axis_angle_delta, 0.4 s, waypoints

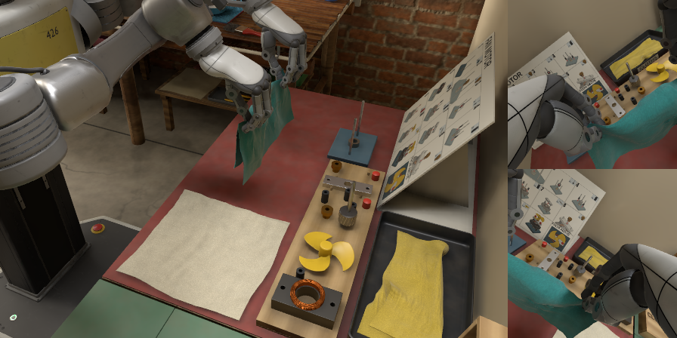R 578 25 228, 3 6 -100, 100 3 3, 0, tips 18 49 132, 25 60 135, 6 57 134, -11 54 131. L 578 195 228, 3 -6 -100, -100 6 -3, 0, tips 19 -51 132, 28 -61 135, 7 -61 135, -11 -55 132. Base. Camera 856 -621 677, -30 72 -63, 92 39 1

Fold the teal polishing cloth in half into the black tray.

right position: 2.2 -3.0 2.9; rotation: 0.36 0.09 -0.93 1.8; thumb: 0.3 2.6 -1.4; index: -0.4 -1.9 -0.8; middle: 0.0 -0.8 -0.4; ring: 0.0 0.1 0.0
left position: 2.2 -3.0 2.8; rotation: 0.11 -0.17 0.98 3.7; thumb: 0.3 -2.5 -1.3; index: -0.7 1.9 -0.8; middle: -0.1 1.0 -0.5; ring: 0.0 0.0 0.0
base: 0.0 0.0 0.0
